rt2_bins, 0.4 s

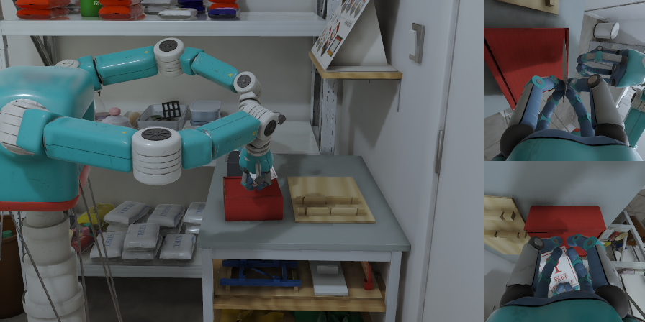R 564 -146 109, 4 47 -88, -67 67 33, 13, tips 0 -13 123, 14 0 123, 0 13 123, -14 0 123. L 571 -45 154, -4 -67 -75, 67 -57 47, 4, tips 0 10 118, 7 0 117, 0 -8 117, -7 0 117. Base. Camera 369 -1468 608, 12 94 -31, 99 -12 0

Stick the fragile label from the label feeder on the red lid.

0 128 128 128 128 128 128 229 128 128 128 128 128 128 128 128 128 128 128 128 131 127 130 128 128 128 255 128 129 129 132 128 131 128 124 131 124 128 131 128 128 128
